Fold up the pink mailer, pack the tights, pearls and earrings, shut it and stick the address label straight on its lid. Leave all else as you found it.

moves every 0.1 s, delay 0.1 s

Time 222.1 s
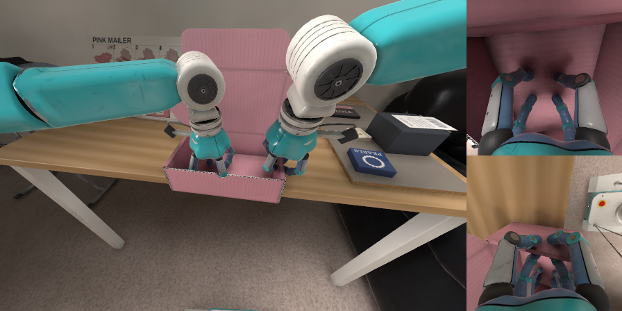C540 R522559308499596528421517441012t500486619i515500619m500512617r489500617e593487285 L487569315503599510448492585042t500528623i530500624m500473623r473500623e419513282 E502540

Li498500501
Li497500501
hold
L500498500t500504500i501500501m500496500r496500500
L500481502i501500500
L499460504i502500500
L495449503i502500499m500498500
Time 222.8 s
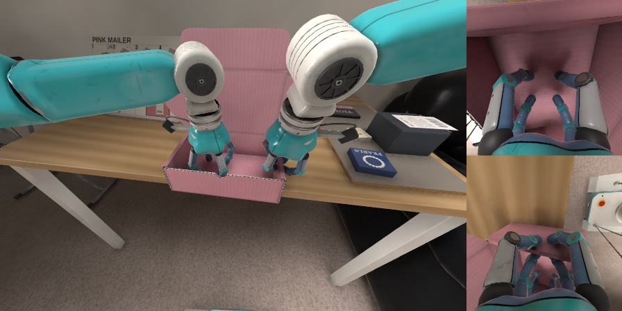C540 R522559308499596528421516441012t500486619i515500619m500512617r489500617e593487285 L487561315503599511448493585049t500532623i531500624m500469623r469500623e418510284 E502540

L488451499500500498500i501500499
L474459498498499489500
L460469497495498479500
L452478497493498473500
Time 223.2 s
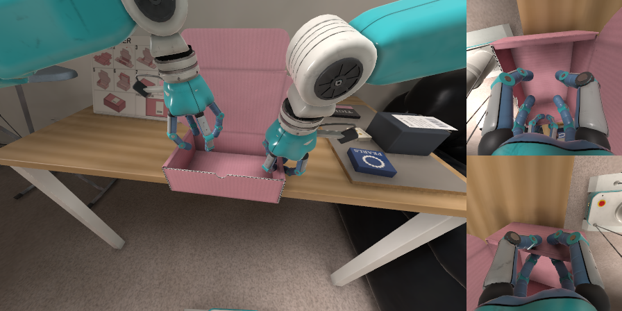C540 R522559308499596528421516441012t500486619i515500619m500512617r489500617e592487285 L477543315519598508446504584050t500532623i531500623m500468623r469500623e402506282 E502540

L450483499492498472500
L450485504491498472500
L450487508491499472500e463508460
L450488511491499471500
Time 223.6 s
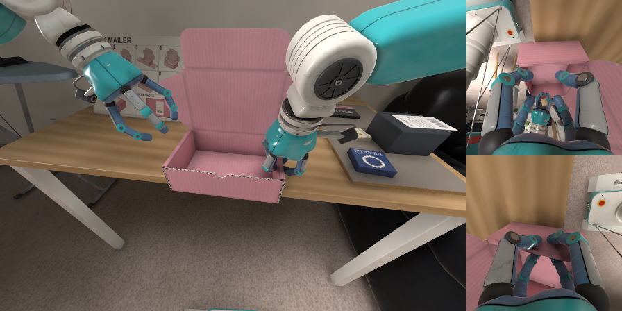C540 R522559308499596528421516441012t500486619i515500619m500512617r489500617e592487285 L457536316557582497452536580050t500532623i531500623m500468623r469500623e380509265 E502540

L453489516491499473500
L465495533494501481500
L481502548497503489500
L497509547499504493500
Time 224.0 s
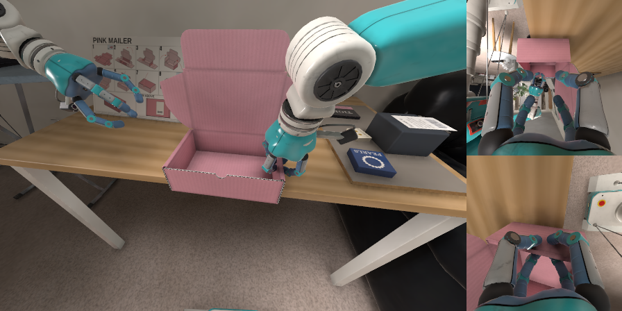C540 R522559308499596528421516441012t500486619i515500619m500512617r489500617e593487285 L442534329579561490467556576050t500532623i531500623m500468623r469500623e381510266 E502540

L506515538499504494500
R500505497 L509517530499504494500
L507511518500503497500
L503504506500501500500
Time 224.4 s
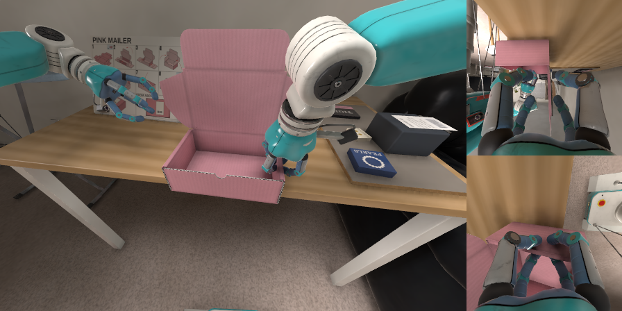C540 R522559308499596528421516441012t500486619i515500619m500512617r489500617e592487285 L444540342583553484476559577050t500532623i531500623m500468623r469500623e395506278 E502540

hold
hold
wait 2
L500499499
hold
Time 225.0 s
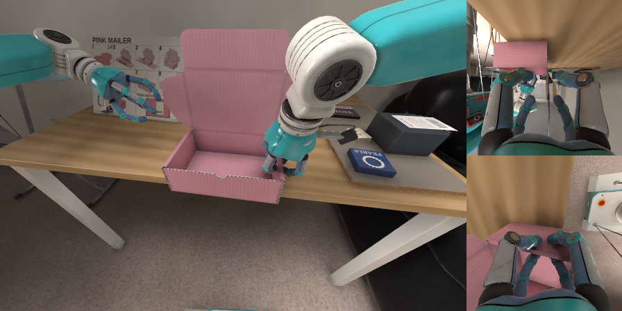C540 R522559308499596528421516441012t500486619i515500619m500512617r489500617e592487285 L445540342583554484476559577050t500532623i531500623m500468623r469500623e396506279 E502540

L500499499
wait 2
L507506500500501498500
L514513501500502497500
L521516499500502497500
